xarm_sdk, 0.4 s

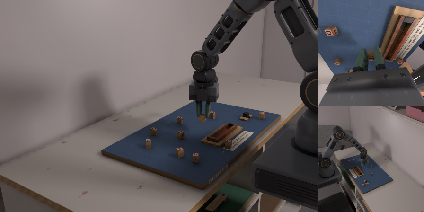R 463 -52 93, 1 0 -100, -94 -33 -1, 19. Base. Camera -130 997 546, 57 -75 -33, -81 -59 -3
arm.set_servo_cartesian([462.8, -51.9, 92.7, -179.5, -0.1, -70.8])
arm.set_gripper_position(169)
base.move(0.0, 0.0, 0.0)

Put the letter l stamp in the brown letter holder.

arm.set_servo_cartesian([392.4, -19.9, 87.9, -179.6, 0.3, -88.6])
arm.set_gripper_position(0)
base.move(0.1, 0.0, 0.0)
